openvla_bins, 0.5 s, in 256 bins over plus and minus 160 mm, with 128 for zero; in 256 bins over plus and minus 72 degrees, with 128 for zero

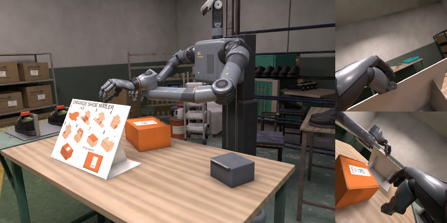R -177 -83 1619, -18 96 -23, -41 -29 -86, 64, tips 17 7 124, 27 87 125, 6 87 125, -16 87 121. L -281 -59 1184, -65 76 -2, 56 50 66, 9, tips 17 -34 124, 25 -61 125, 6 -58 125, -13 -56 121. Base. Camera 1239, -4 -98 -21

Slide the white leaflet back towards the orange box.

123 123 139 129 129 129 170 128 128 128 128 128 128 128 128 128 128 128 128 216 108 116 128 127 128 168 128 146 128 129 110 128 128 109 128 127 107 129 128 128 128
